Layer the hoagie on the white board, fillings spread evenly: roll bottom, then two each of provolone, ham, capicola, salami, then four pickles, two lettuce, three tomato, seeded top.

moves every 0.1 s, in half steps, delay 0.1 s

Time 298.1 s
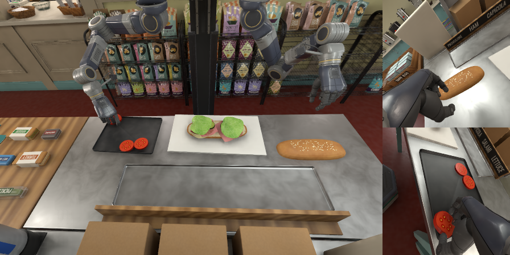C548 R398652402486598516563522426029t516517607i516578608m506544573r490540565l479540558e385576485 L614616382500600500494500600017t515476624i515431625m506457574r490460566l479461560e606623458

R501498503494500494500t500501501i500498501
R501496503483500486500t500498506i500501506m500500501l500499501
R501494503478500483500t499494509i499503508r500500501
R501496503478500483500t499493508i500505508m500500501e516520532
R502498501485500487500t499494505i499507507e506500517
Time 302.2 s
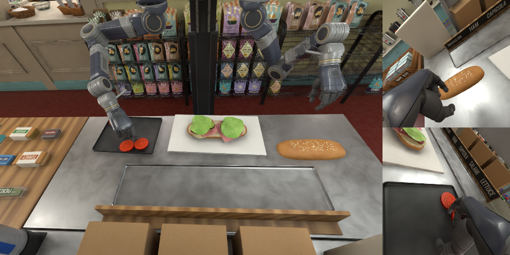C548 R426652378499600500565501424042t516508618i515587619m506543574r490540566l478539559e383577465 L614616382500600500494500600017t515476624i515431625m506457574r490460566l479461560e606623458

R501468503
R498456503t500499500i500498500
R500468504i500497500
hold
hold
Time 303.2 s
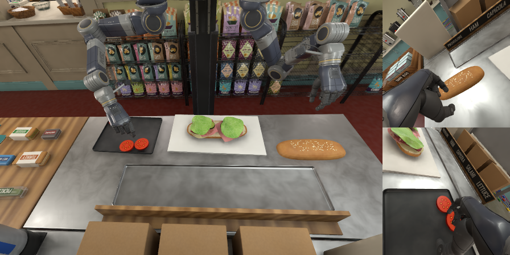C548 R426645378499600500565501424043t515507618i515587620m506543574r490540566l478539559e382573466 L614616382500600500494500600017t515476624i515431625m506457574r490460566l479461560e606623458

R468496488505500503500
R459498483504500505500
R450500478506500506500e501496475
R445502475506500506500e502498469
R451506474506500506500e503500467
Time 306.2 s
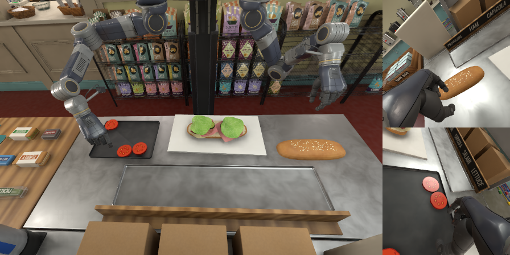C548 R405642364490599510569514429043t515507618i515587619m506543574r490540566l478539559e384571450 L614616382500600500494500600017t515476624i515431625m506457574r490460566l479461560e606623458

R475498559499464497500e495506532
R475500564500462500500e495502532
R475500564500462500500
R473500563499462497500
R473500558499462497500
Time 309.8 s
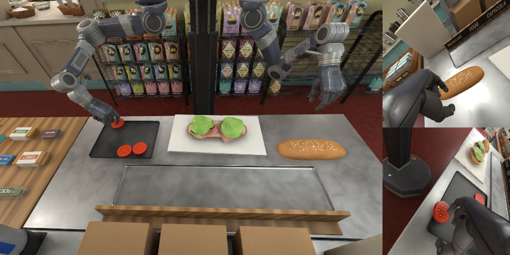C548 R396645393481598502598519494043t515507618i515587620m506543574r490540566l478539559e382573464 L613616382500600500494500600017t515476624i515431625m506457574r490460566l479461560e606623458

R536488514499482474500e502516497
R528496512499482474500e504522493
R515500506500490484500
R505500503
hold
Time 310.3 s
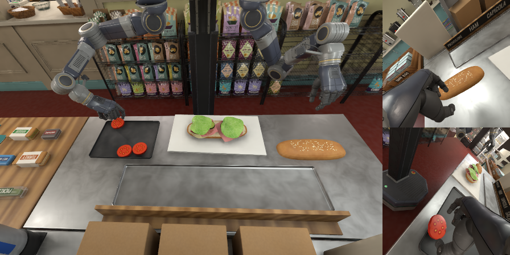C548 R404643396500600500600500507043t515507618i515587620m506543574r490540566l478539559e383576464 L613616382500600500494500600017t515476624i515431625m506457574r490460566l479461560e606623458

R501498503500500500500
hold
Rt500498502i501502502m500500505
Rt501493504i503509505m499502521
Rt501486505i505512505m499522542
Rt499484503i507515502m500555544
Ri506509501m501554529
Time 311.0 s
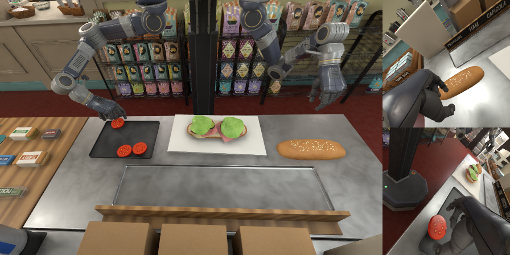C548 R404643396500600500600500507064t516497623i519598625m505553608r490540566l478539559e383576464 L613616382500600500494500600017t515476624i515431625m506457574r490460566l479461560e606623458

Rt500494500m501540509
Ri501501500m501518500
hold
Rt500506501i500496500m500497499
R501500503501504498500t499514502i500488501m500489500
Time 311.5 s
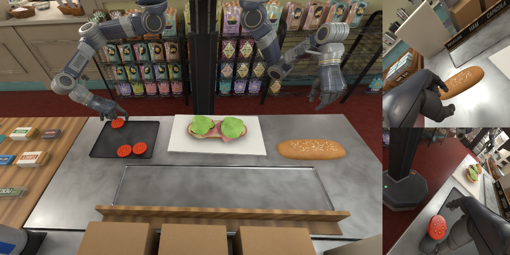C548 R404643396500600500600500507096t516488623i523605625m506606626r490540566l478539559e383576464 L614616382500600500494500600017t515476624i515431625m506457574r490460566l479461560e606623458

R501502503501508498500t499514501i500487501m500488500
R500504504501510498500t500509500i500493500m500494500
R501504505500512500500t500505501m500497500r500500499l501501499
R502506504500512500500t500499500i500499500m500497500r499500500l501500500
R501508503500512500500t500507500i500498500
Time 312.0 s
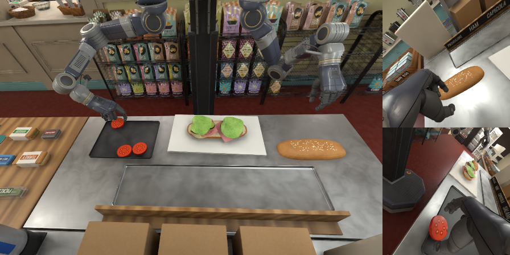C548 R404644396501600501600499498074t515504625i523592626m506594625r490540566l479539559e383577466 L613616382500600500494500600017t515476624i515431625m506457574r490460566l479461560e606623458

R501510503500510500500t501519499i500491501m500491500r500501498l500500498
R501510503498506499500t500498500i501500500m500499500r500501500l500500501
R501512503t500494500i500501500m500499500l500500501
R501514503t500490499i500503499m500502500r500500501
R501514503
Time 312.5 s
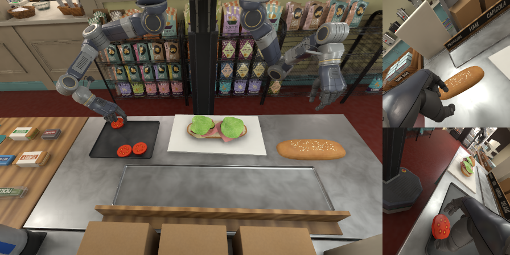C548 R404648397502600500600498492069t515505625i523589626m506589625r490541566l479539560e384580468 L613616382500600500494500600017t515476624i515431625m506457574r490460566l479461560e606623458

R499514502e499498497
R500512500e499496495
R502508501e501504498
hold
hold
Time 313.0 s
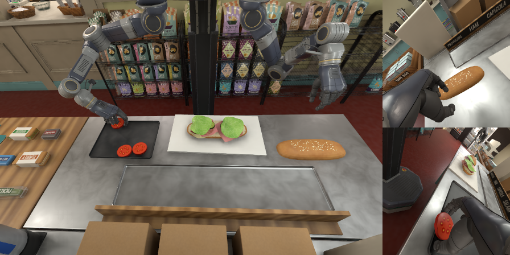C548 R404651396502600500600498492070t515504624i523589625m506589625r490541566l479539560e384580467 L614616382500600500494500600017t515476624i515431625m506457574r490460566l479461560e606623458

Rt500506500i500495500m500496500
Rt500507500i500494500m500495500
Rt500507500m500495500
Rt500505500i500495500m500495500
Ri500499500m500499499
Rt500508500i500497500m500497499r500500498l500500498
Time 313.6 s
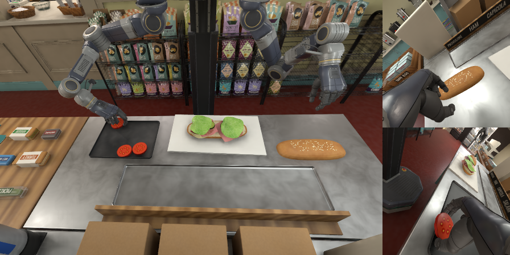C548 R404651397501600500600499492058t515510624i523583625m506584626r490541566l479539560e384580468 L614616382500600500494500600017t515476624i515431625m506457574r490460566l479461560e606623458

Rt500510500i500496500m500496499r500500497l501500497
hold
Rt500509500i500495500m500496500r500500497l501501497
Rm500496500r500500497
Rt500509499i500495500m500496500l500500498
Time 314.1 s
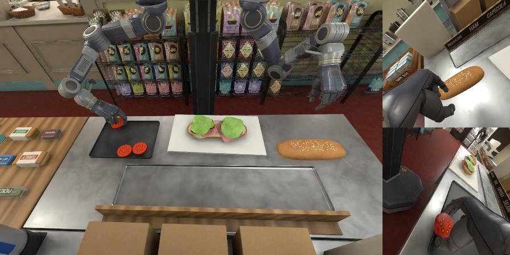C548 R404651397501600500600499492054t515513625i524581625m506582625r490540562l479539556e384580468 L614616382500600500494500600017t515476624i515431625m506457574r490460566l479461560e606623458

R499500502500500500500m500495500r500500497l500500498
Rl500500498
Ri500497500r500501497l500501498
R502500501t500503500r500501499
Rt500502500r500501500l500501501
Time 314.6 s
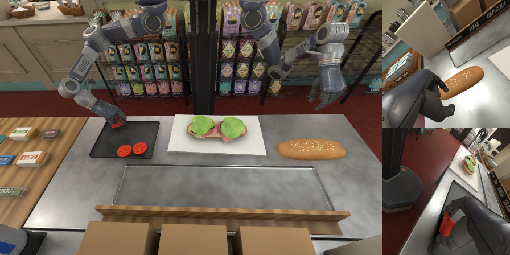C548 R404651397501600500600499492046t515518624i524577625m506580625r490541559l479540553e384580467 L614616382500600500494500600017t515476624i515431625m506457574r490460566l479461560e606623458

Rr500500502l500500502
Rt500501500r500500503l500499503
R501494503r500500503
R501488503r500500503l501499502
R500482500t500501500i500501500m500498500r500500503l501500502
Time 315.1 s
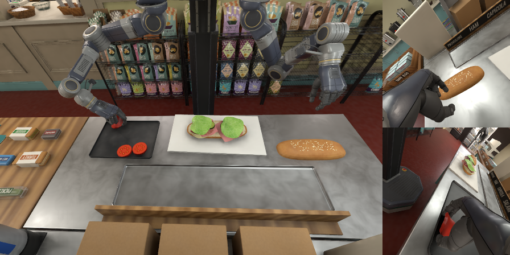C548 R404650397501600500600499492046t515517624i524576625m506580625r490541561l478540555e384580468 L614616382500600500494500600017t515476624i515431625m506457574r490460566l479461560e606623458

R499476497t500501500
R500472493l500500502
R500470488r500499501
R501470482
R501472478e497482477
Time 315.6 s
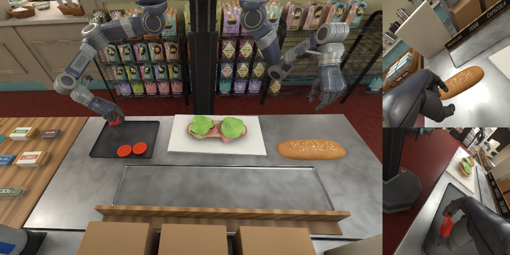C548 R404644395501600500600499492048t515516624i524577625m506580626r490541564l479539558e383578467 L614616382500600500494500600017t515476624i515431625m506457574r490460566l479461560e606623458

R499482486
hold
R502498501
hold
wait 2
R501482503
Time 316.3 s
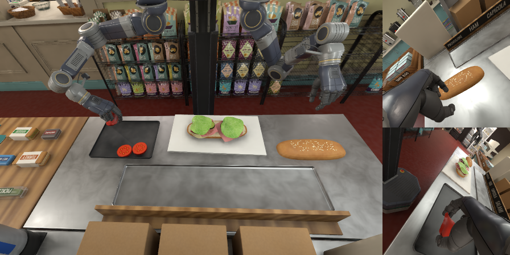C548 R404640391501600500600499492048t515516624i524577625m506580626r491540565l479539559e383575464 L614616382500600500494500600017t515476624i515431625m506457574r490460566l479461560e606623458

R503462502497502501500
R515442502
R531436502497502501500e496466511
R563452499497502501500e497474505
R594476494496502500500e499492497
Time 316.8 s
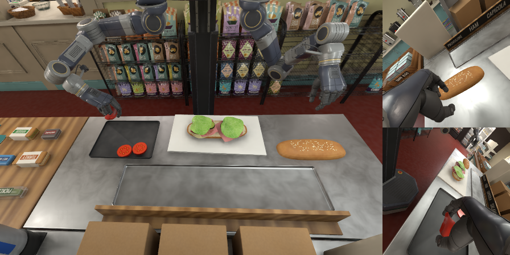C548 R409628391500600498600500491048t515515624i524577625m506580626r491540565l479539559e382569466 L613616382500600500494500600017t515476624i515431625m506457574r490460566l479461560e606623458

R608492493496500500500e500498488
R611498495496500500500e501502478
R611498495496502500500e502502473
R610498494496502500500e503498458
R610500494e504496449
